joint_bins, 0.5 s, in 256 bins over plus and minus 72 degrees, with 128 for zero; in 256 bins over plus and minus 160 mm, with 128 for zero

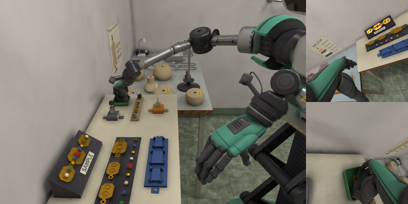R joints 92 55 -103 59 -122 62 -99, 619 -535 826, -1 0 -100, 47 -88 0, 9, tips 17 29 106, 18 63 107, 6 44 67, -10 41 59, -22 41 54. L joints 58 55 -38 133 51 -98 55, 457 180 992, 0 0 -100, -100 0 0, 96, tips 15 12 123, 21 -106 124, 4 -106 125, -12 -107 122, -28 -104 102. Torso joints 227. Base. Camera 696 551 1388, -19 -86 -47, -97 24 -5

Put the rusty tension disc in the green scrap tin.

128 128 128 128 128 128 128 30 128 126 129 128 131 129 128 128 128 128 128 128 128 128 128 128 128 128 128 128 128 128 255 128 128 128 128 128 128 128 128 128 128 128 128 128 128 128 128 128 128 128
